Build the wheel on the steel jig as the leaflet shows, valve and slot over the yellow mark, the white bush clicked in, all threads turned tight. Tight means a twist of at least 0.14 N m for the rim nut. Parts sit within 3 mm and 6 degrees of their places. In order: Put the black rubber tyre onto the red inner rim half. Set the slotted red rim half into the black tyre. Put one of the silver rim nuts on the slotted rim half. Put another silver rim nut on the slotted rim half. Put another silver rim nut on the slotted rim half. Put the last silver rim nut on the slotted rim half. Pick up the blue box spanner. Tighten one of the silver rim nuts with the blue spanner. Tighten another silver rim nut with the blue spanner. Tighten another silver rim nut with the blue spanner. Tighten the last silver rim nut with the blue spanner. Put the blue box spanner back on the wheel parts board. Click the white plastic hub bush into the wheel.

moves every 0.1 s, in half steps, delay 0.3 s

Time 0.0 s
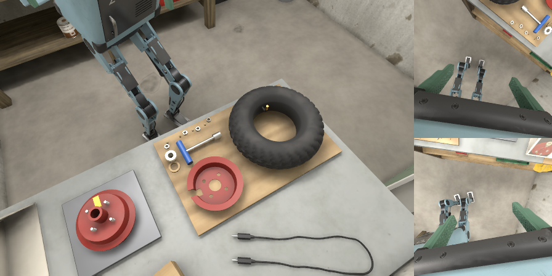C560 R402568351500600500434500425110e331528376 L485584392499600500434500425110e520540460

hold
B503500498
B512499491
B525497482
B537495473
B548493466
B556491460
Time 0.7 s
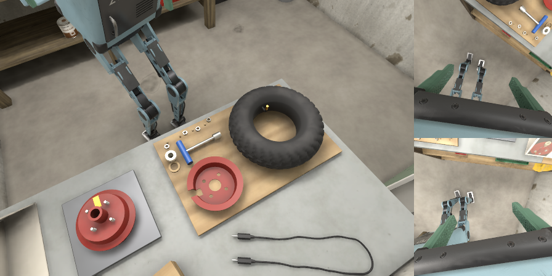C560 R402568349500600500432500427110e332528375 L486583388499600500432499427110e523540454

B561490456
B563490454
B564490453
B561491455
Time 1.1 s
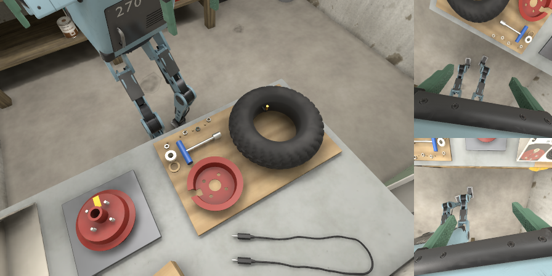C560 R403568332500600500424500435110e336529366 L491584361499600500424500435110e534540424

B556492459
B549493464
B541494470
B530496477
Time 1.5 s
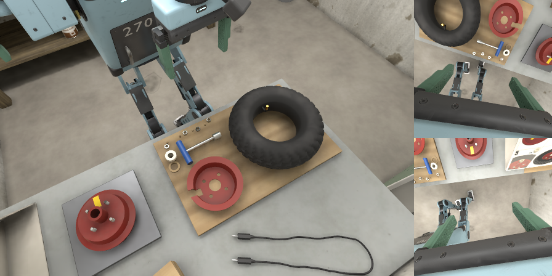C560 R401568313500600501416500446110e339529357 L492584330499600501416500446110e543540387

B518497487
hold
hold
hold
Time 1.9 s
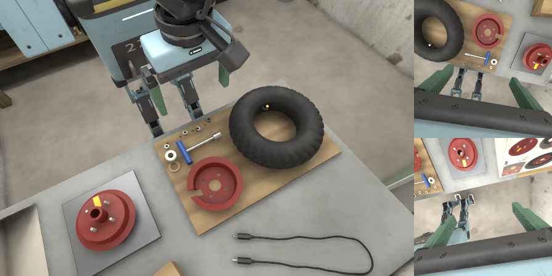C560 R399568303500600501412500452110e340529351 L491584314499600501412500452110e546541367

hold
hold
hold
hold
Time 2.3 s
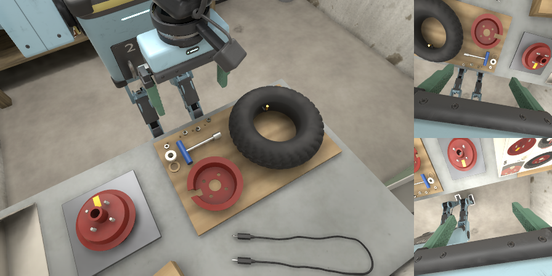C560 R398568305500600500412500452110e340528352 L490583315499600500412500452110e546540367

hold
hold
R498502498
R495504495500502496500
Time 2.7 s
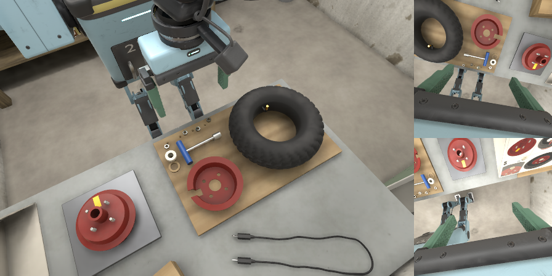C560 R398568304500600500412500452110e340528351 L490584315499600501412500452110e546540367

R489506495501504494500
R483510492501504492500
R479514487501504490500
R478520485502506486500
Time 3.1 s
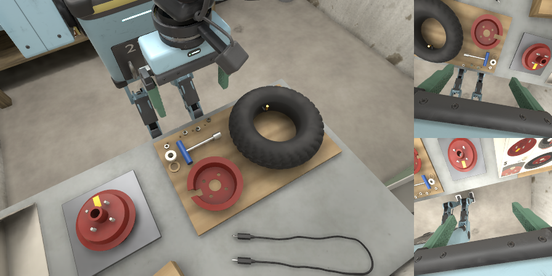C560 R397569303502600501411502454110e338530351 L490584314499600501412500452110e546540367

R478526483504506484500
R480532480504506482500e470560484
R484538478506504483500e471570476
R491544477506502483500e475574471
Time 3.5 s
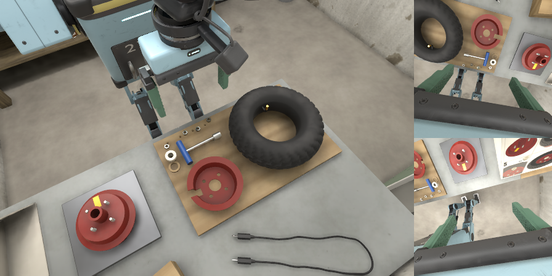C560 R393573300512599502410512457110e332539350 L490584315499600501412500452110e546540367

R499548474506500483500e480578467
R509550473508498483500e487582458
R521554472508494483500e496580453
R535554474508492485500e507578444
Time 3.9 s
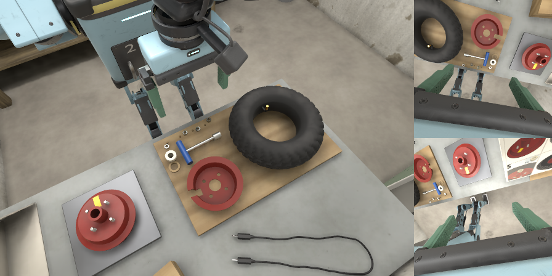C560 R391582295525596506412526460110e327555345 L490584315499600501412500452110e546540367

R549552474507488489500e516574437
R561548475505484491500e529562427
R571546478503482494500e539556428
R579538481500480498500e547546423
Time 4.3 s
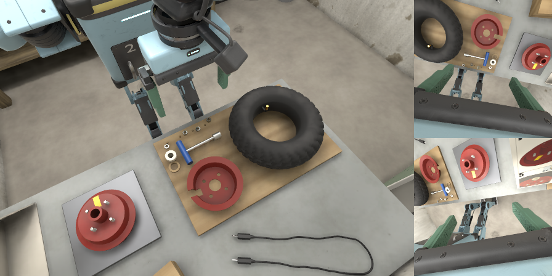C560 R398594290536592514419538456110e328572333 L490584315499600501412500452110e546540367

R584532486500478502500e558534422
R588524490498476504500e563516427
R587520494493476507500e564504433
R583512496491478509500e570490438
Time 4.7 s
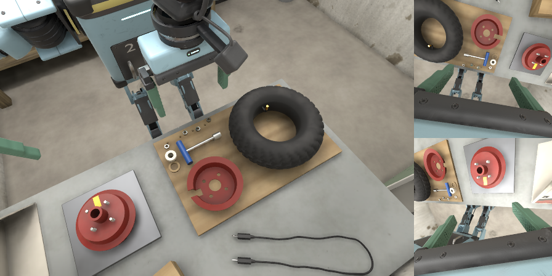C560 R414602285535591521427540445110e338582316 L490583314499600501412500452110e546540367

R579508499489478511500e571482444
R572504501486480512500e568478452
R566502502484482514500e565470459
R556500501484484516500e560466467
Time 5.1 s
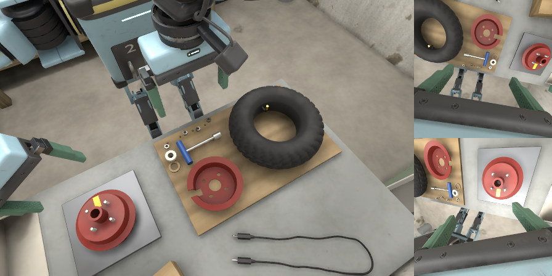C560 R432605284524595521435532431110e353581303 L490583315499600501412500452110e546540367

R548496500484484514500e555462474
R540496501484486514500e551466480
R534496500484490512500e546464485
R526496499487492510500e537468490
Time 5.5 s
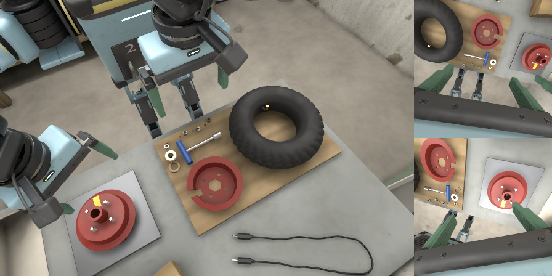C560 R445606284511599512442516420110e367574295 L490584315499600501412500452110e546541367

R520496500491494509500e529474493
R514496500491496507500e521482494
R508498499494496503500e512490499
Re504496500
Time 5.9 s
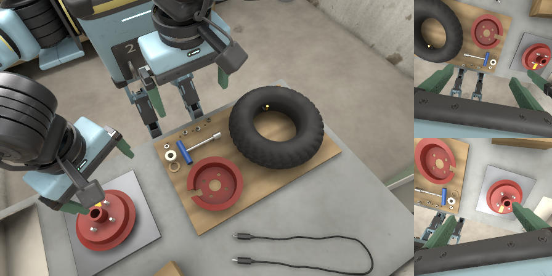C560 R451604284502600503446503416110e376567293 L490583315499600501412500452110e546540367

hold
hold
hold
hold
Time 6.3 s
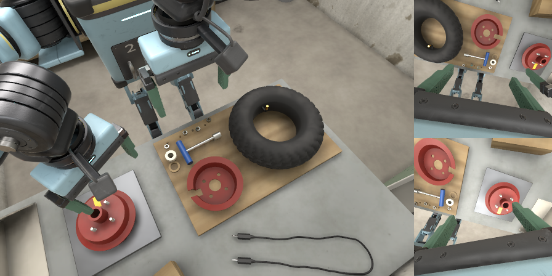C560 R452604284500600500448500415110e377566293 L490584315499600501412500452110e546541367

R533508530502518500500 L538508521
R565516560502536500500 L573514543
R582520574500544502500e572486486 L594516554e588510555
R580520572500544500500e576482491 L594516553e582510560
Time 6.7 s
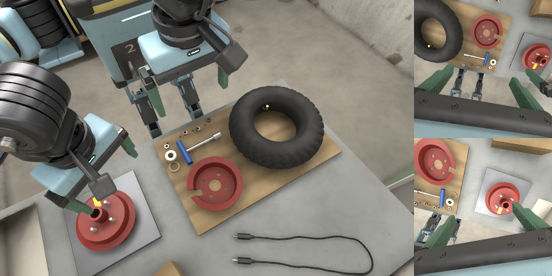C560 R454605286501600500444501417110e379566292 L493584316500600501412500452110e549541369

R576520571502544500500 L589516551e577514564
R574520571502544500500 L587516551e573520565
R576518572502544498500 L589516551e568524569
R578518572502544498500 L591516551e562524572
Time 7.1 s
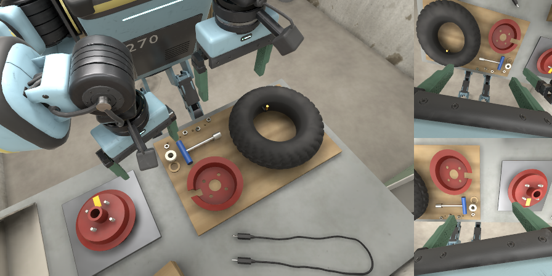C560 R471609302499600500420499440110e396562290 L513588327499600500412499452110e567544381

R576520571502544500500 L591516551e556526573
R574518569500544500500 L589514551e551528577
R576518570500544500500 L586516553e545530578
R576518571502544498500 L589516551e539530579
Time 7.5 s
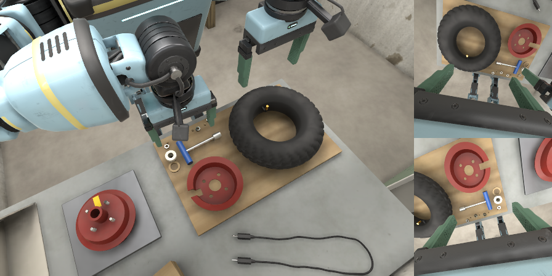C560 R488613317499600500405500469110e415560291 L532591338499600500412499452110e581549397

R576520571502544498500 L591516551e533530580
R576520571502542500500 L589516551e529534580
R576520571502542500500 L589516551e523534579
R571518565500540500500 L589516551e515530574
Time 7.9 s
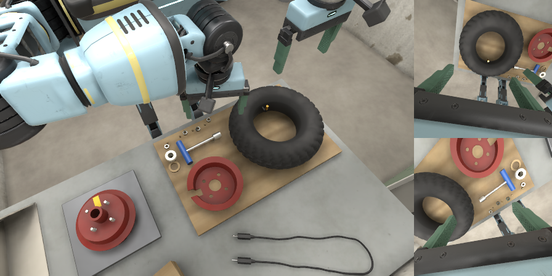C560 R504617332500600500400500501110e435559298 L551595349499600500412499452110e590556415

R543512541500526500500 L589516551e511530574
L581514548
L549508530
hold
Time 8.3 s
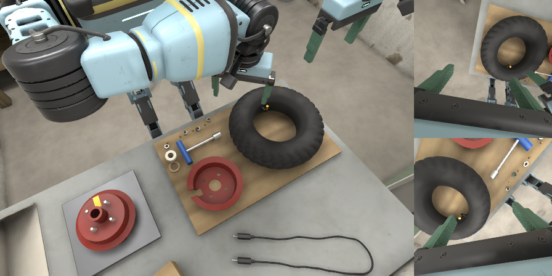C560 R518621345499600500404499528110e451559307 L570598360499600500412499452110e594563431

L500500498
hold
R502504500
R505530495
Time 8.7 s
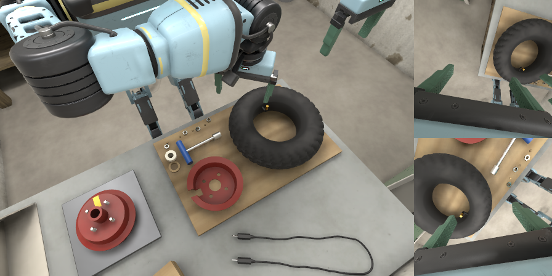C560 R518621345500600500404500528110e451559307 L577599364499600500412499452110e594565437

R507560489
R505572491
R502568496
R500560500
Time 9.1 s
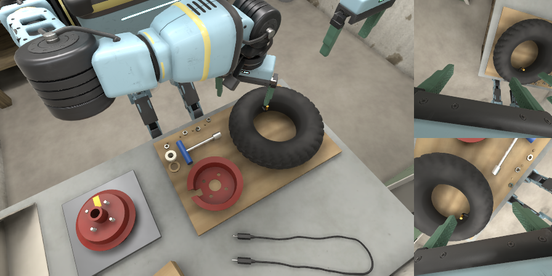C560 R519627344500600500404500528110e452563307 L577599364499600500412499452110e594565437

R500552500
R500542500
R500532500
R500518500
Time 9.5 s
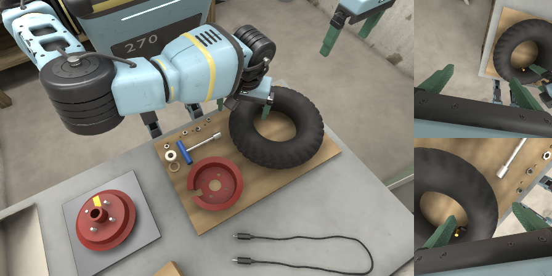C560 R519641343500600500404500528110e454570306 L577599364499600500412499452110e594565437

hold
hold
R500498500500500498460
R500500500500500498460
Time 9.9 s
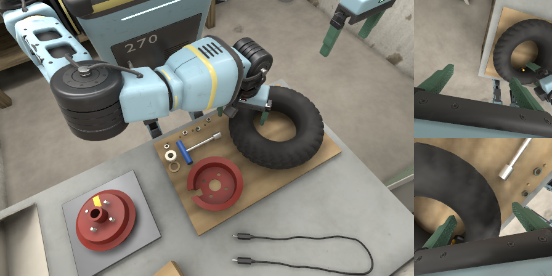C560 R519645343500600500404500528110e454573306 L577599364499600500412499452110e594565437

R500500500500500500460
R500500500500500502460
R500500500500500500460
R500500500500500500460
R500500500500500500490
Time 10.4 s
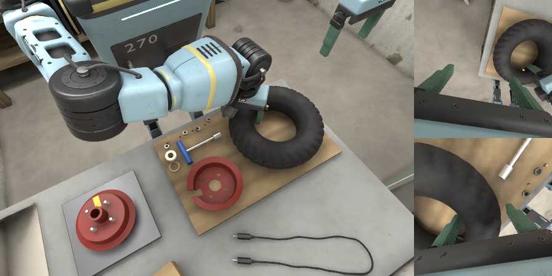C560 R519645343500600500404500528073e454573306 L577599364499600500412499452110e594565437

R500500500500500500490
R500500500500500500490
hold
hold
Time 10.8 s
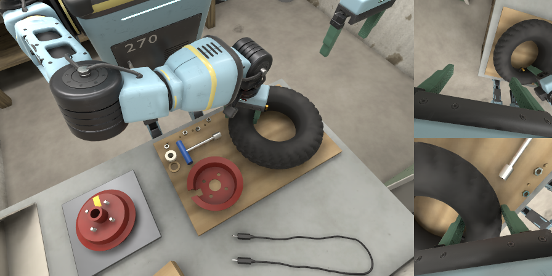C560 R519645343500600500404500528070e454573306 L577599364499600500412499452110e594565437

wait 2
R500470500
R500440500e494460501
R497424496
R485424490
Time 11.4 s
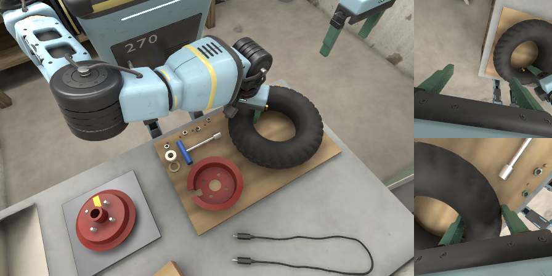C560 R519644343499600501404499528070e454572306 L577599364499600500412499452110e594565437

R462432477
R440446465
R423460457
R415466452e408478459
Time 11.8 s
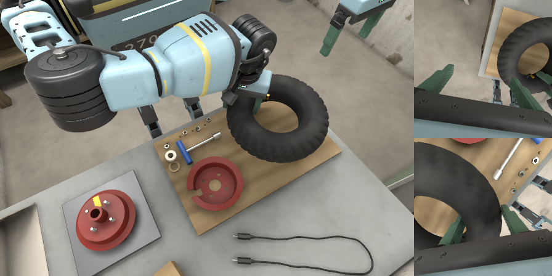C560 R515628341499600501404499528070e449563304 L577599364499600500412499452110e594566437

R409476449e400482464
R407484449e397490468
R405494448e391500471
R407496449e390500479
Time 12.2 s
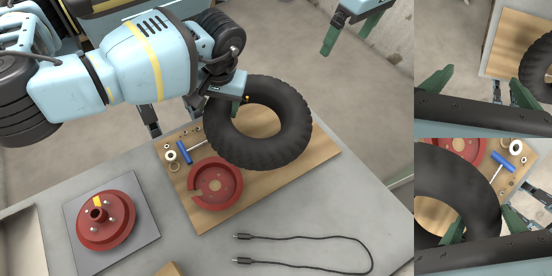C560 R497622331499600501404499528070e430559295 L577599364499600500412499452110e594565437

R407496449497502496500
R408496447
R406498446498500498500
R406498446
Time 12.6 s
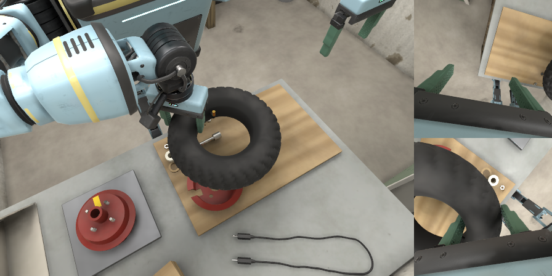C560 R477621320499600501404499528070e407559290 L577599364499600500412499452110e594565437

R405498448e383512520
R405496448498502498500
R407494449
R408496447
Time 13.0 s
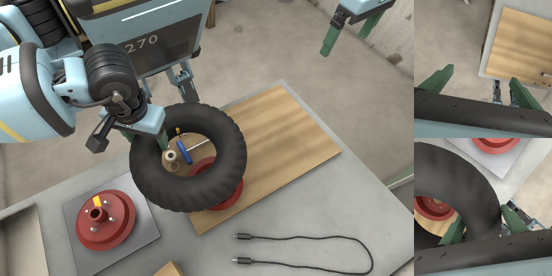C560 R456621309499600501404499528070e382563292 L577599364499600500412499452110e594566437

R408498447
R408498447
R408498447496502498500e415524556
R408498447e423524557
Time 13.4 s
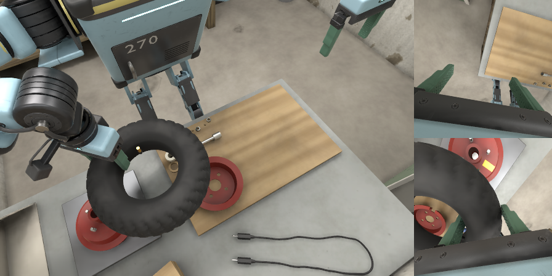C560 R436621298499600502404498528070e360569300 L577599364499600500412499452110e594566436

R408498447e431524558
R413500451
R445498469
hold
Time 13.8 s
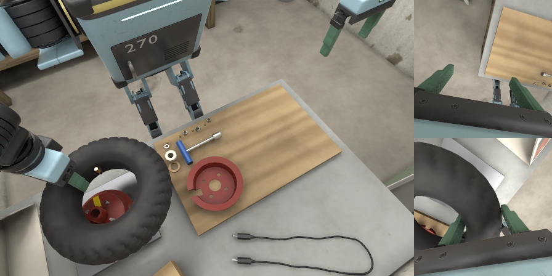C560 R416622287499600501404499528070e344574311 L577599364499600500412499452110e594566437

hold
hold
hold
R500498500499500494500
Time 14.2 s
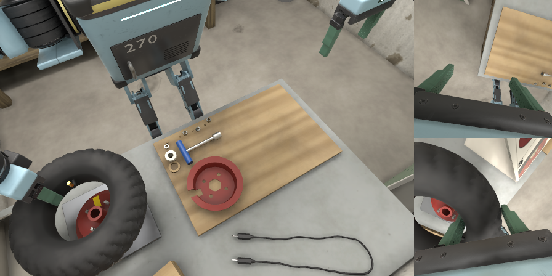C560 R409622283498600501404498529070e340576315 L577599364499600500412499452110e594565437

R502508498497498494500
R505528495497496494500
R505544495498496496500
R502552496
